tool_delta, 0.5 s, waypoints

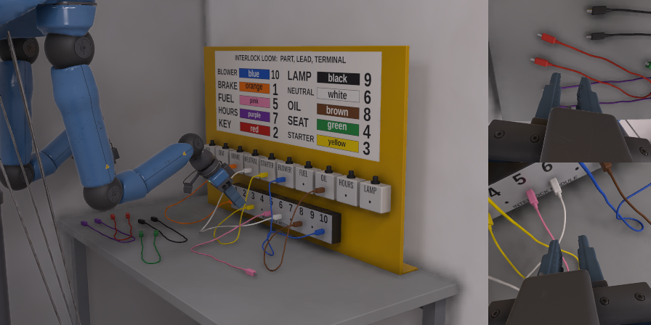R -25 465 1880, 59 78 21, 33 1 -94, 24. L -445 460 2129, 23 97 10, 41 0 -91, 24. Base. Camera 596, 0 18 98, 100 2 0

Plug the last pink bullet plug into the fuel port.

R489628494464481555500 L501501500 B501500500
